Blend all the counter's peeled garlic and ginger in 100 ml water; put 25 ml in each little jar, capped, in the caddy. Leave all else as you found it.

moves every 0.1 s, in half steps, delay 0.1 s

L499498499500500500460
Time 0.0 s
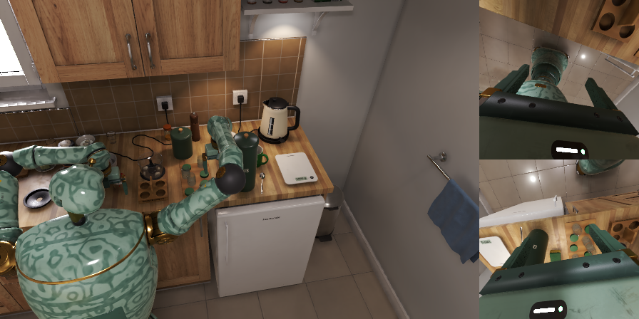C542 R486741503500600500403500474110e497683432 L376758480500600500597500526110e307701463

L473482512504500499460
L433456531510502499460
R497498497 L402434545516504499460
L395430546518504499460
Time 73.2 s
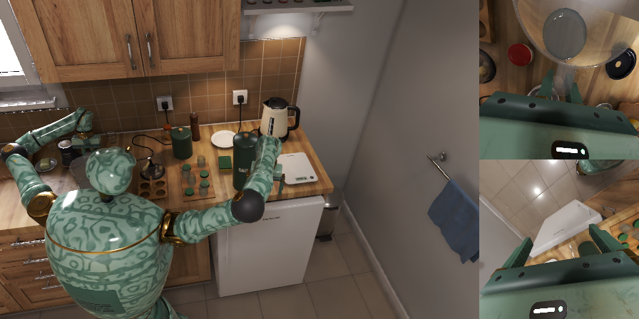C542 R529741474500600500401500517110e509683405 L338762535494598479402490481022e286721502

L537418481518482513500
L538418485518482513500
L543422492518482513500e542430504
L549430514520482512500e554426504
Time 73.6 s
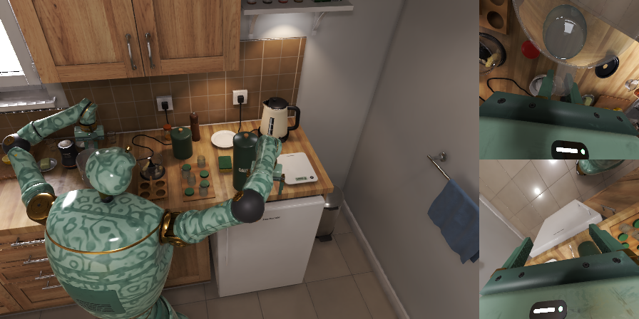C542 R529741474500600500401500517110e509682405 L346745532486599492407484466022e293709503

L555442533521482510500e565436510
L551468556521482510500
L545492573521482510500
L532512585524484510500
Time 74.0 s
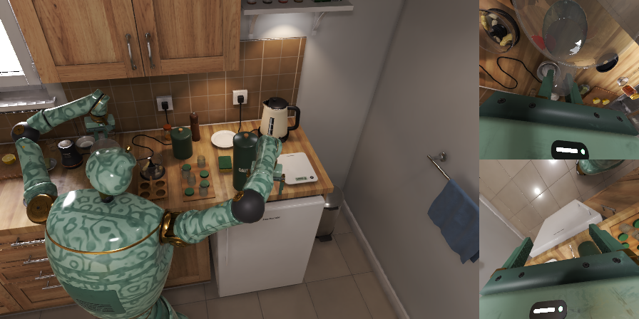C542 R529741474500600500401500517110e509682405 L357738543478597505414483451022e307700507

L522522589525484509500
L514528589524486507500
L507532591524486507500
L501534588524486507500
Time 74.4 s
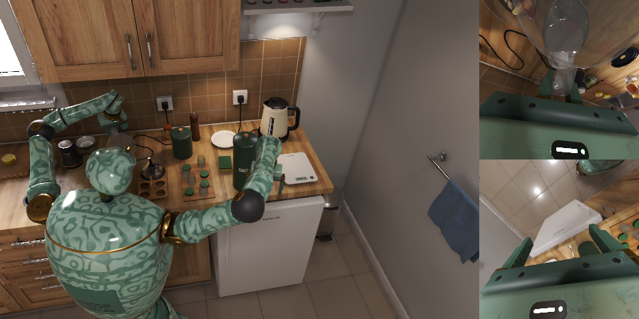C542 R529741474500600500401500517110e509682405 L360743562470593520422488439022e317703512

L498538588525486506500e534526520
L499536585525488506500
L497534581524488507500
L499528565520492506500
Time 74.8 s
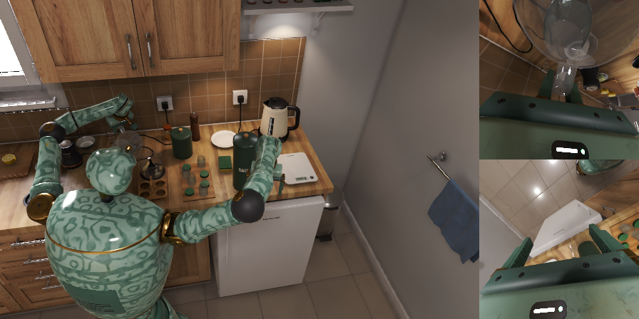C542 R529741474500600500401500517110e509683405 L360751579463587533429496430022e324709516

L499520548514494503500e521516507
L497510525508498500500e510500502
Le503496500
hold
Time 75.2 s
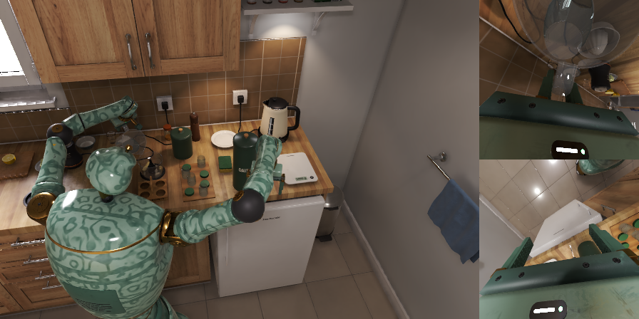C542 R529741474500600500401500517110e509682405 L360754586460583539430500428022e327710517

hold
hold
hold
hold
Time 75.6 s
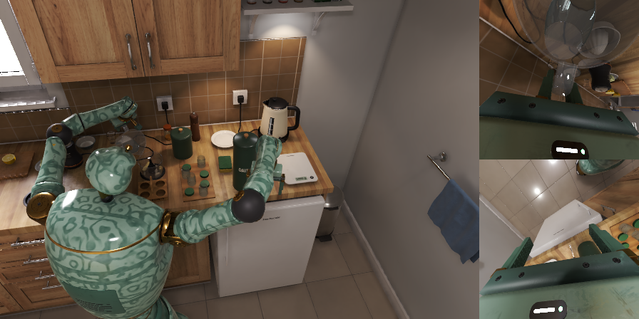C542 R529741474500600500401500517110e510682405 L360754586461583538430500428022e327710517

hold
hold
hold
L500496497
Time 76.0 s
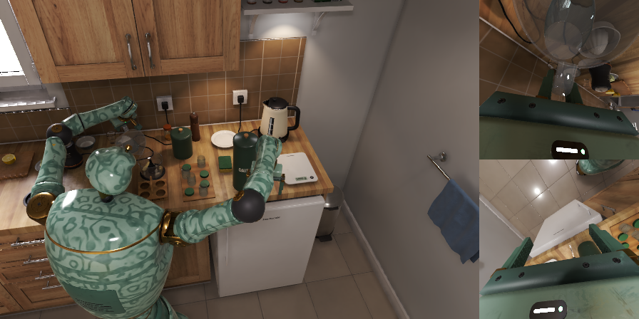C542 R529741474500600500401500517110e510682405 L360754586461583538430500428022e327710517

hold
hold
hold
hold
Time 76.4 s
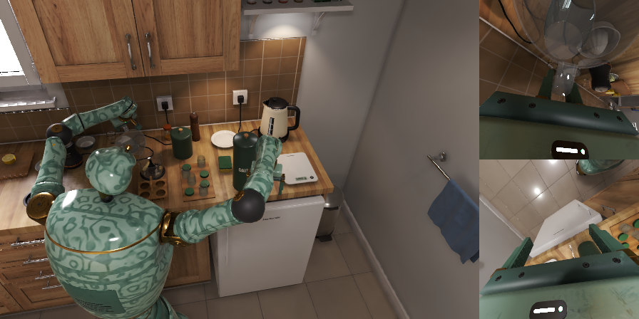C542 R529741474500600500401500517110e510682405 L360754586461583539430500428022e327710517

hold
hold
L503502494504500504500
L506506492508500509500
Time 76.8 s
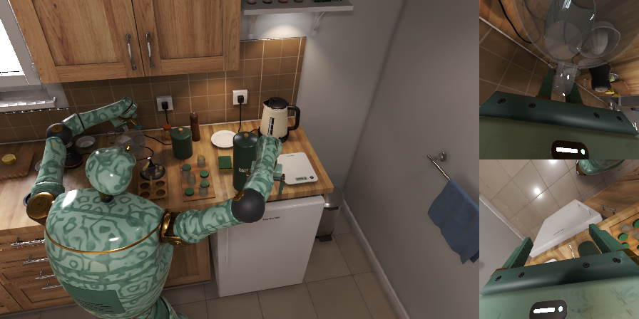C542 R529741474500600500401500517110e510682405 L360754586460583539430500428022e327710517

L509500489510500510500e511486497
L509488489510498510500e516476493
L509484489510500510500
L509484489508500509500
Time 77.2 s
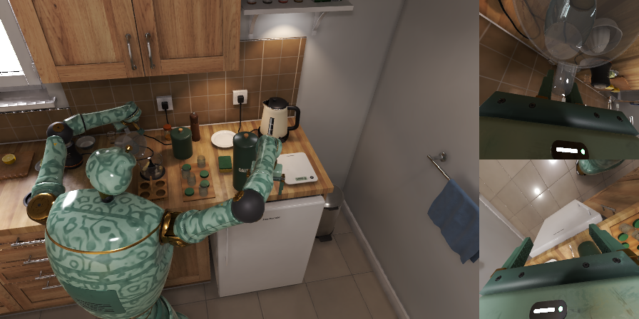C542 R529741474500600500401500517110e509682405 L361753584453576545430500428022e329707516

L507490490507500507500
L507490493507500507500
L506492494e510484493
L503492494503500503500e510482493
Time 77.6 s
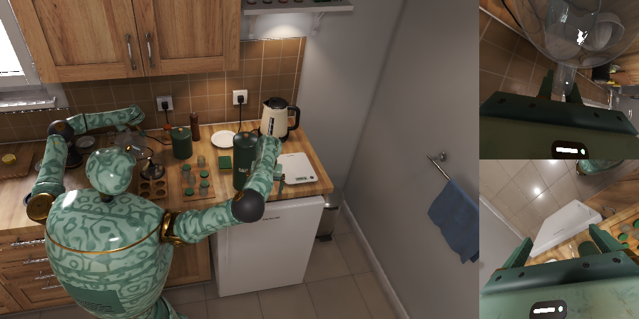C542 R529741474500600500401500517110e509683405 L363752583450571549430500428022e331705516

L501492496
L501492496501500501500
L501496496501500501500
L501494496503500503500
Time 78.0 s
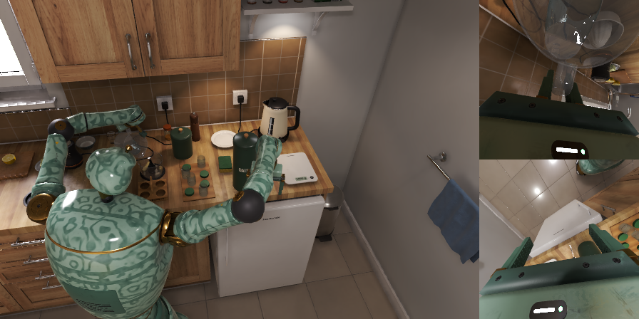C542 R529741474500600500401500517110e509682405 L363751582449570550430500428022e332703515

L501494496503500503500
L503494497
L503494497501500501500
L501494496503500503500
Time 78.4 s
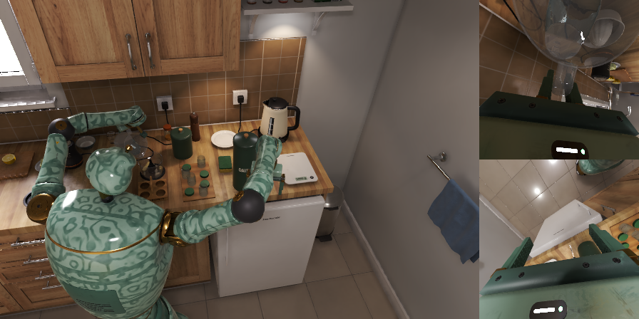C542 R529741474500600500401500517110e509682405 L364751582448569550430500428022e333703515

L503494494
L503494494501500501500
L501492496501500501500
L501494496504500501500
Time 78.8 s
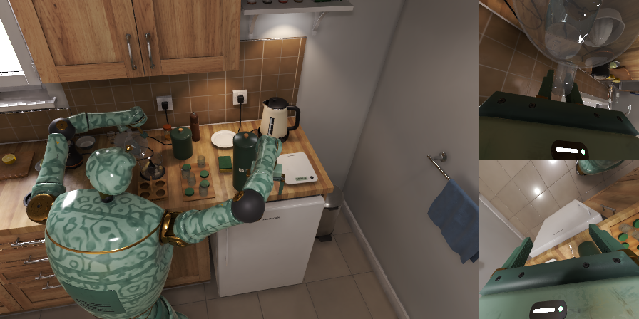C542 R529741474500600500401500517110e509682405 L364750581447567552430499428022e333702514

L501494496
L501494496503498503500
L501494496
L503494497503500503500
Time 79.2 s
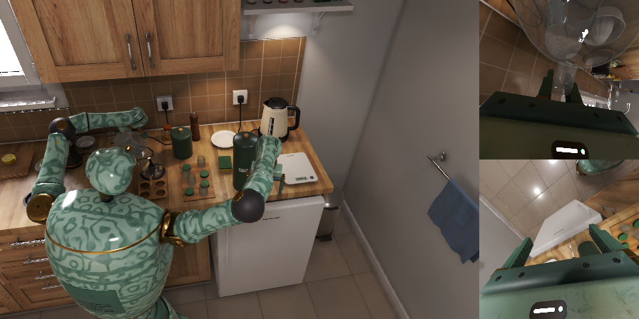C542 R529741474500600500401500517110e509682405 L364749581445565552431500428022e334701514

L503494497
L501494496501500501500
L503494494501500501500
L504494496503500503500
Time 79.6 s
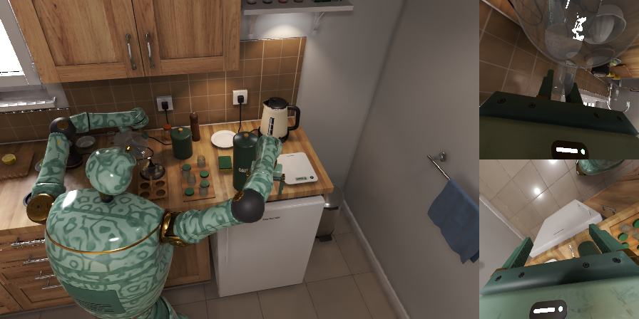C542 R529741474500600500401500517110e509682405 L365749580445564553431500428022e335701514

L503494497
L501494496501500501500
L501494496501500501500
L501494496503500503500
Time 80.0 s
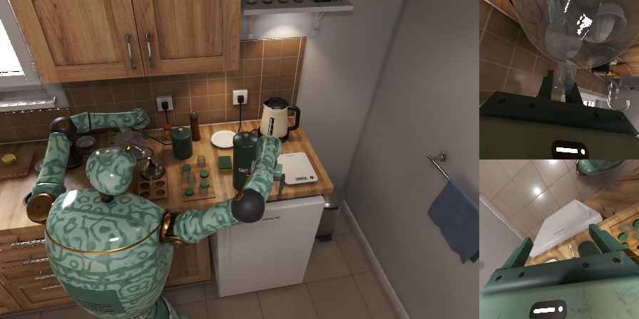C542 R529741474500600500401500517110e509682405 L366748580444562554431500428022e336700514

L501494496503500503500
L501494496
L501494496501500501500
L501494496503500503500
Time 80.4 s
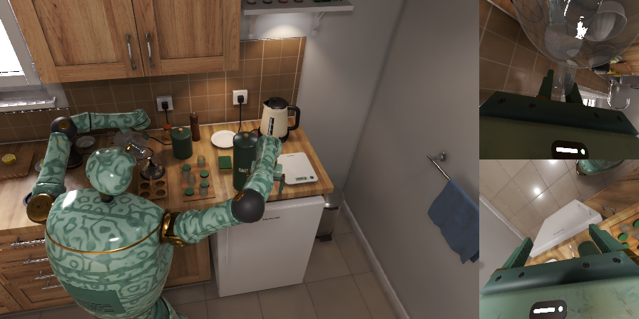C542 R529741474500600500401500517110e509682405 L366747580443561555430500428022e336700513

L501496496
L504496496503500503500
L504494496
hold
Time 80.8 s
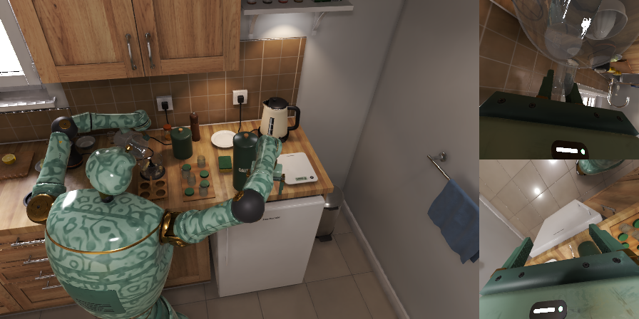C542 R529741474500600500401500517110e509683405 L367747579442559556430499428022e337699513

L500496497503500500500
hold
hold
hold
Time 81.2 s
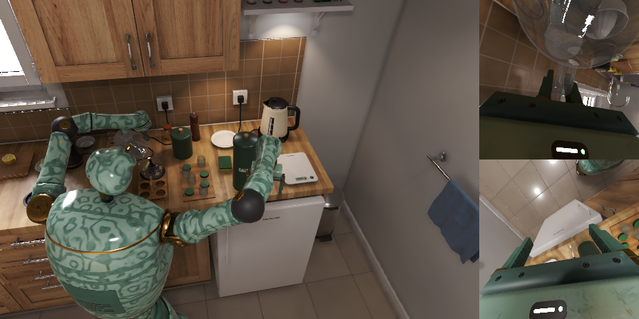C542 R529741474500600500401500517110e509682405 L367747579442558557430500428022e337699513

hold
hold
hold
hold
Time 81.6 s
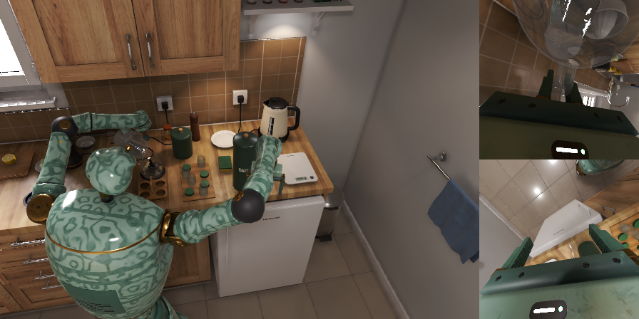C542 R529741474500600500401500517110e509682405 L367747579442558557430500428022e337699513

hold
hold
hold
hold
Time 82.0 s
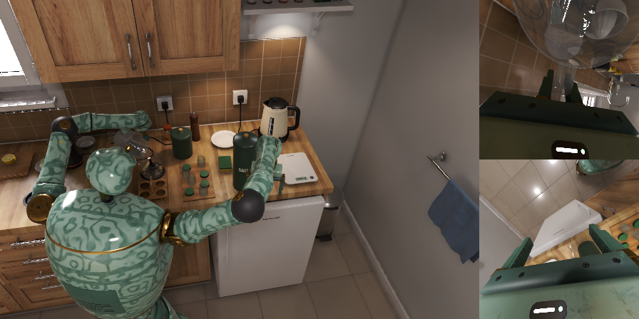C542 R529741474500600500401500517110e509682405 L367747579442558557430500428022e337699513

hold
hold
hold
hold
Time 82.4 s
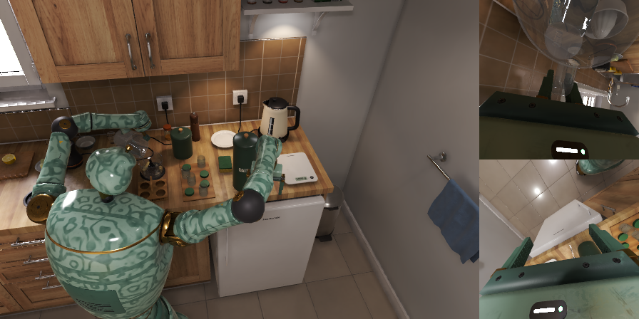C542 R529741474500600500401500517110e509682405 L367747579442558557430500428022e337699513

L494502503496500496500
L490510507492500491500
L484518512487500487500
L484520515486500486500
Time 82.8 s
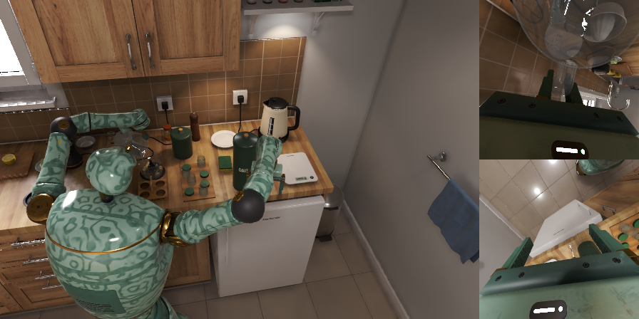C542 R529741474500600500401500517110e509683405 L365749580445564553431500428022e334701514

L490512510
L496502501497500497500
hold
hold
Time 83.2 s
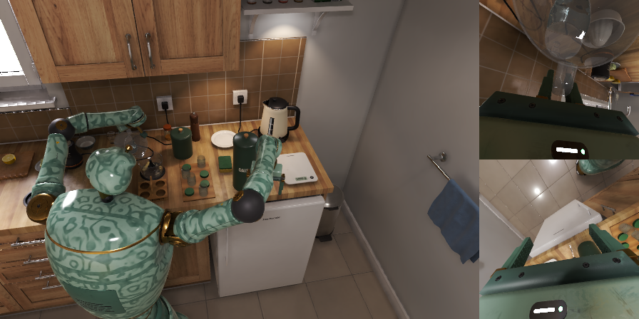C542 R529741474500600500401500517110e509683405 L364751582448569550431500428022e333703515

hold
hold
hold
hold
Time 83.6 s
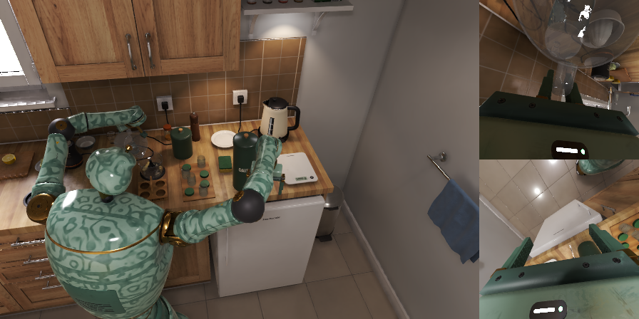C542 R529741474500600500401500517110e509683405 L364751582448569550431500428022e333703515

hold
hold
hold
hold
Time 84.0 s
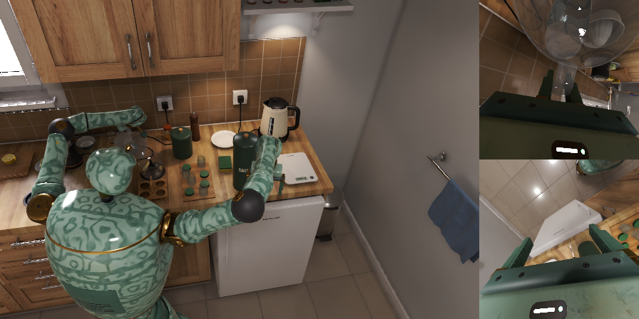C542 R529741474500600500401500517110e509682405 L364751582448569550431500428022e333703515

hold
hold
hold
hold
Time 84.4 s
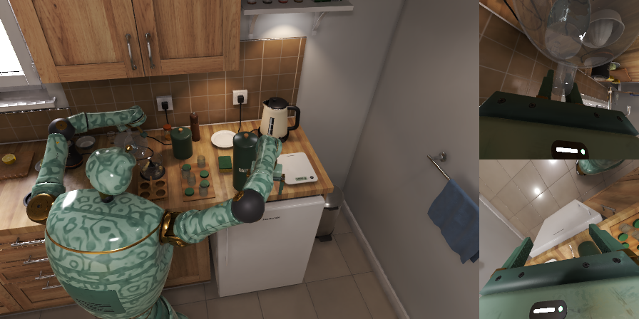C542 R529741474500600500401500517110e509682405 L364751582448569550431500428022e333703515

hold
hold
hold
hold
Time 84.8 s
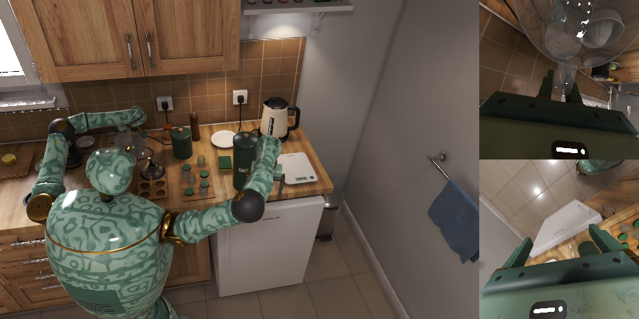C542 R529741474500600500401500517110e509682405 L364751582448569550431500428022e333703515

hold
hold
hold
hold
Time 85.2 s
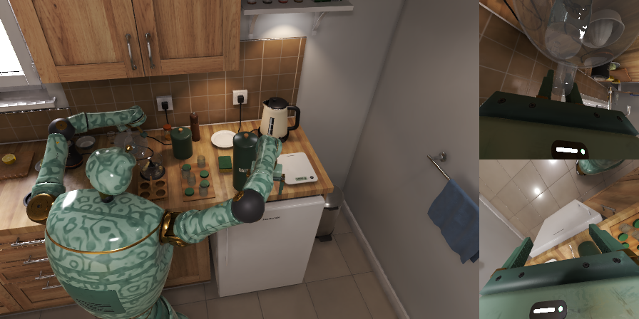C542 R529741474500600500401500517110e509682405 L364751582448569550431500428022e333703515

hold
hold
hold
hold
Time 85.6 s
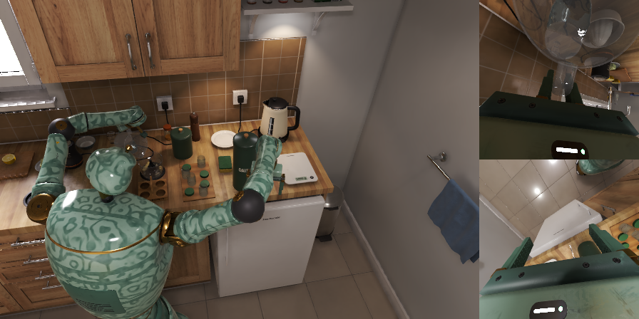C542 R529741474500600500401500517110e509682405 L364751582448569550431500428022e333703515

hold
hold
hold
hold
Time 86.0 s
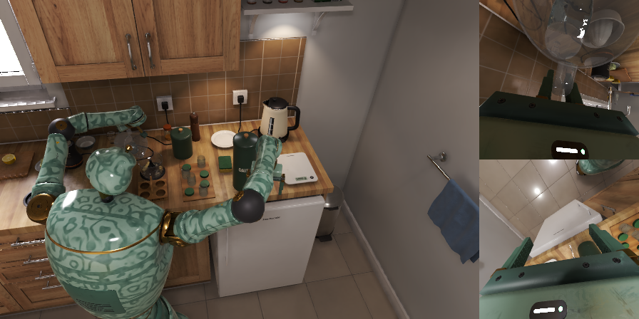C542 R529741474500600500401500517110e509682405 L364751582448569550431500428022e333703515

hold
hold
hold
hold
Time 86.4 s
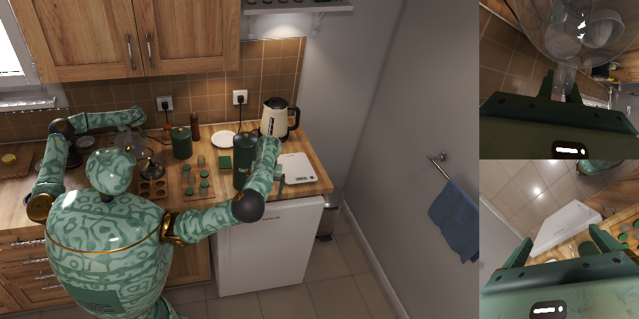C542 R529741474500600500401500517110e509682405 L364751582448569550431500428022e333703515

hold
hold
hold
hold
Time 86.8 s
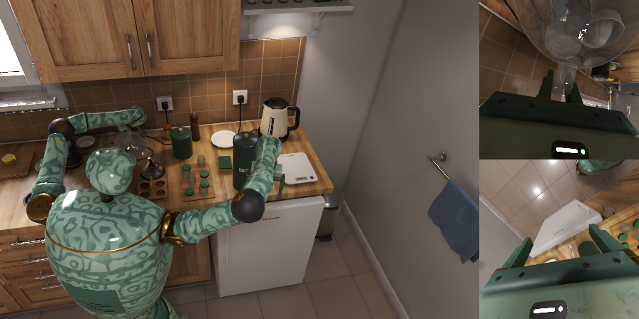C542 R529741474500600500401500517110e509682405 L364751582448569550431500428022e333703515

hold
hold
hold
hold
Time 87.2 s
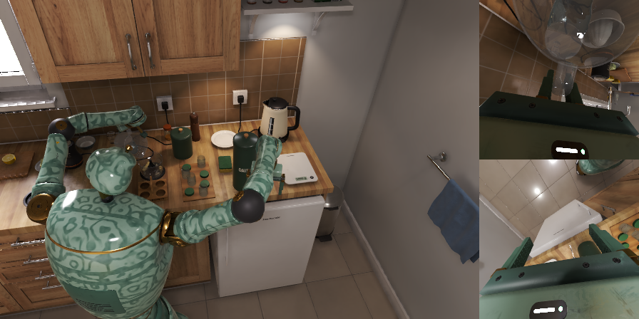C542 R529741474500600500401500517110e509682405 L364751582448569550431500428022e333703515

hold
hold
hold
hold
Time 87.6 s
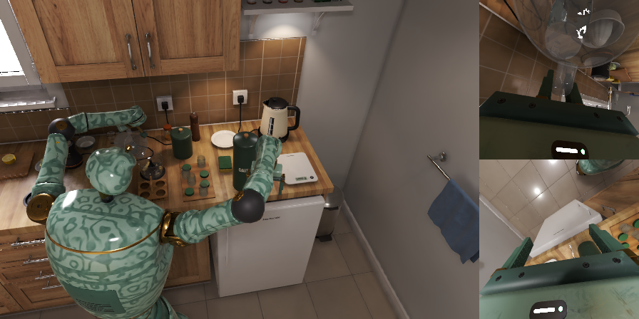C542 R529741474500600500401500517110e509682405 L364751582448569550431500428022e333703515

hold
hold
hold
hold
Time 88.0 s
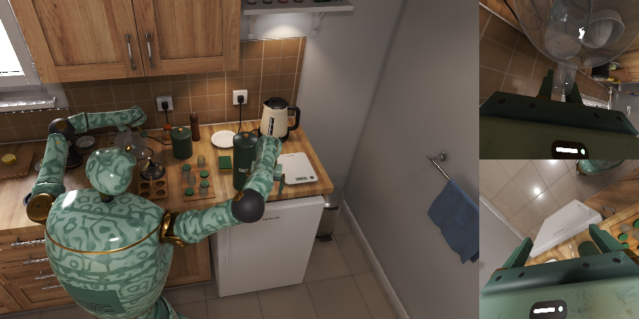C542 R529741474500600500401500517110e509682405 L364751582448569550431500428022e333703515

hold
hold
hold
hold
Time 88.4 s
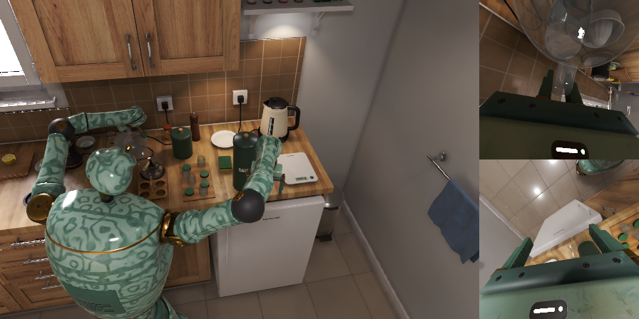C542 R529741474500600500401500517110e509682405 L364751582448569550431500428022e333703515

hold
hold
hold
hold
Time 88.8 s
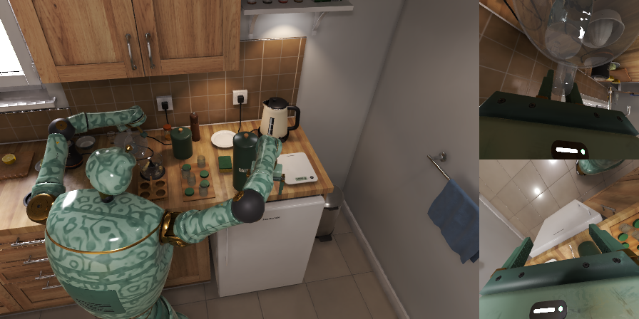C542 R529741474500600500401500517110e509682405 L364751582448569550431500428022e333703515

hold
hold
hold
hold
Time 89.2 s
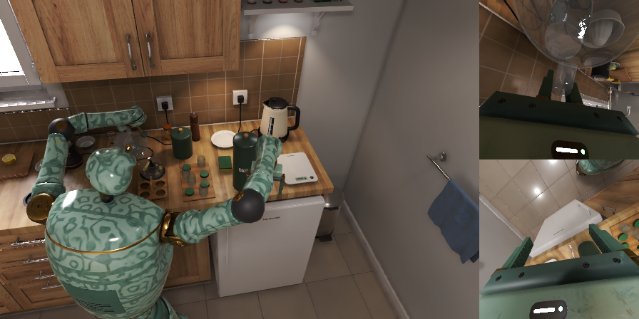C542 R529741474500600500401500517110e509682405 L364751582448569550431500428022e333703515

hold
hold
hold
hold
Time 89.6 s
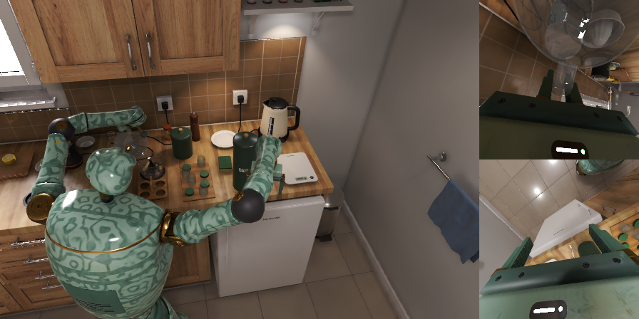C542 R529741474500600500401500517110e509682405 L364751582448569550431500428022e333703515

hold
hold
hold
hold
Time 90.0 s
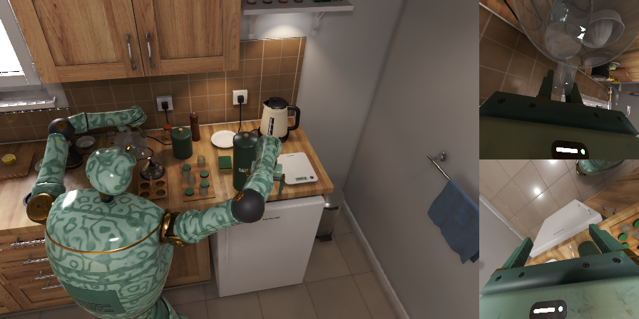C542 R529741474500600500401500517110e509682405 L364751582448569550431500428022e333703515

hold
hold
hold
hold
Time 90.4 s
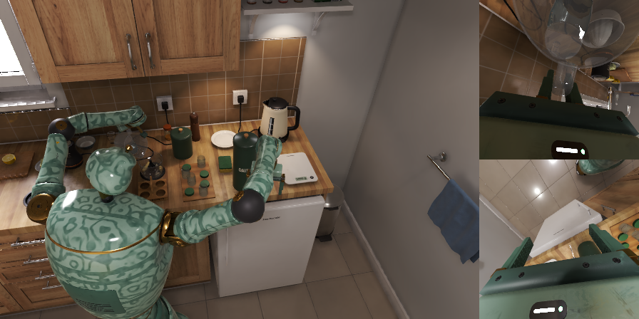C542 R529741474500600500401500517110e509682405 L364751582448569550431500428022e333703515

hold
hold
hold
hold
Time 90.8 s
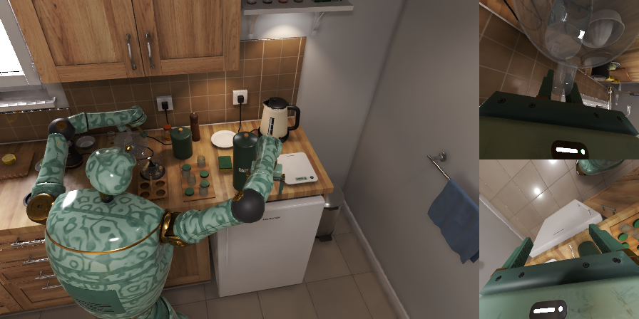C542 R529741474500600500401500517110e509682405 L364751582448569550431500428022e333703515

hold
hold
hold
hold
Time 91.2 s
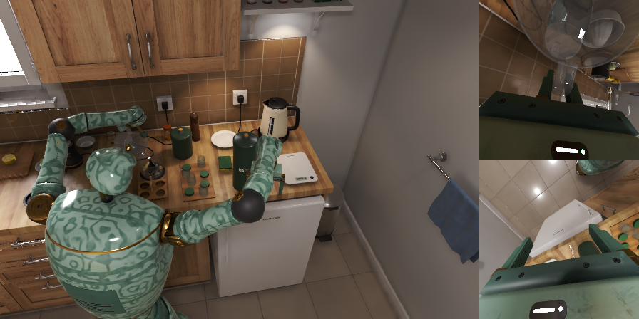C542 R529741474500600500401500517110e509682405 L364751582448569550431500428022e333703515

hold
hold
L481474474482506495500
L461452448462512489500
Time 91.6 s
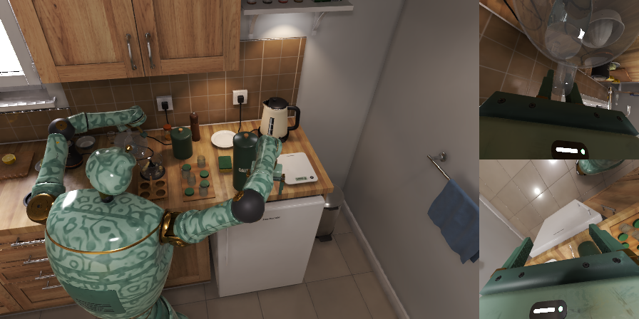C542 R529741474499600500401500517110e509683405 L363750580449571548430497429022e331701514

L445450428455514485500
L438470421456514487500
L436486420458516485500
L436496420456518484500
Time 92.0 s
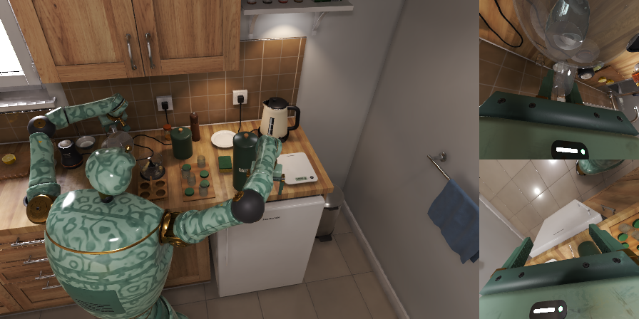C542 R529741474499600500401499517110e509683405 L351742565462588527421484440022e314695507

L435508418458520482500
L435520418458522482500
L440542424459524481500
L450560434461524480500
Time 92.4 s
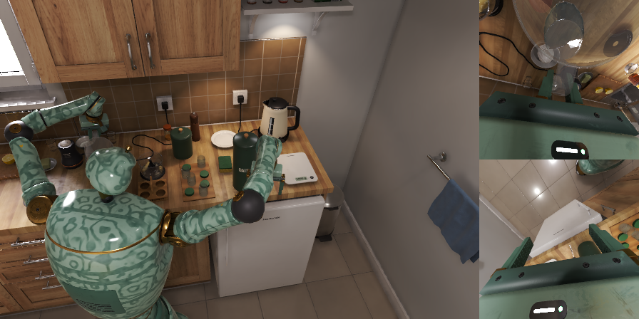C542 R529741474499600500401499517110e509683405 L338747549476597505411480459022e296699500

L464580448461524480500
L478590463461526477500
L486596471462526475500
L492596477467526474500
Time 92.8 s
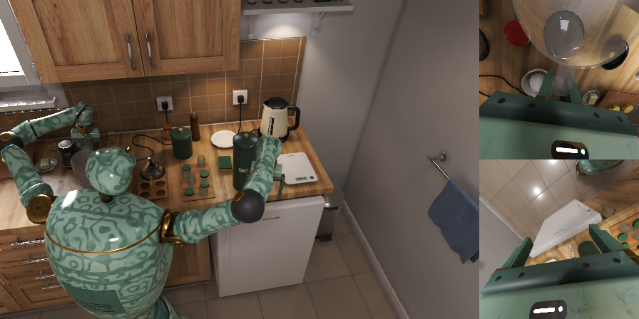C542 R529741474499600500401499517110e509683405 L333765540491598481403487481022e287711499

L496592482472524477500
L497584486478520480500
L499566493485512487500
L500546497
